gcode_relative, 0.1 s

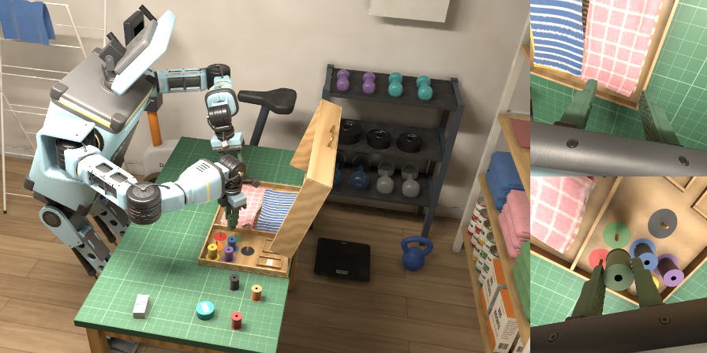R 549 -184 108, 0 1 -100, 71 -71 -1, 31. L 501 72 154, 25 1 -97, -97 0 -25, 50. Base. Camera 849 -1573 1280, -11 81 -57, 98 17 4

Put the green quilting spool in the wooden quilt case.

T1 G91 G1 X3.5 Y4.5 Z-5.1 A0.0 B0.0 C0.0 S28.0
